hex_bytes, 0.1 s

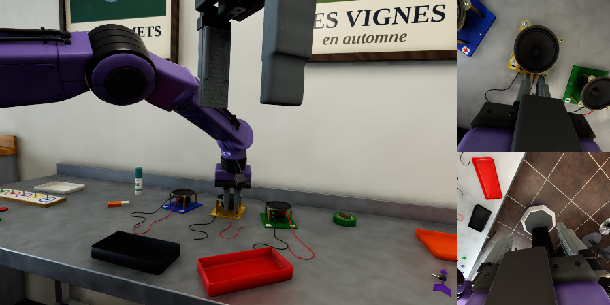R 9 -23 216, 0 100 0, 48 0 -88, 94. L 18 245 703, 0 97 25, 100 0 0, 16. Camera 283, 1 13 99, 100 -4 0

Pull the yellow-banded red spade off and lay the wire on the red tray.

800800800800800800000807801807800800800D46
